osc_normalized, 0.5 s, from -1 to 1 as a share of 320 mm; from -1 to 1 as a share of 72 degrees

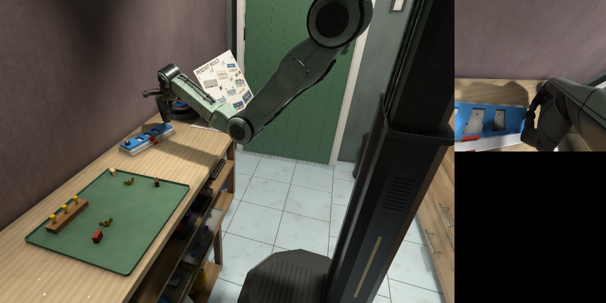R 726 -196 60, 0 0 -100, 71 -71 0, 7, tips 22 37 128, 24 73 131, 8 54 78, -14 50 70. Base. Camera 65 713 585, 32 -78 -54, -93 -37 -2

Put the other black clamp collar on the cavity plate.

[0.004, 0.002, -0.027, -0.006, -0.007, 0.000, 1.00, 0.000, 0.000, 0.000, 0.000, 0.000, 0.000, 0.000, 0.000, 0.000, 0.000, 0.000, 0.000, 0.000, 0.000, 0.000]
